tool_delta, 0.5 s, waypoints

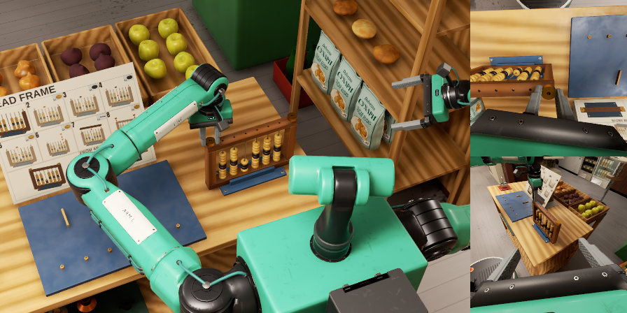R 426 1229 1244, -84 50 22, 11 -25 96, 110. L -38 1384 1265, 0 100 0, -98 0 -21, 26. Base. Camera 1588, 2 75 66, 100 -2 0

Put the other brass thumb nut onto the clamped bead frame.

R500500500500500500500 L501499502500500587515 B500500499
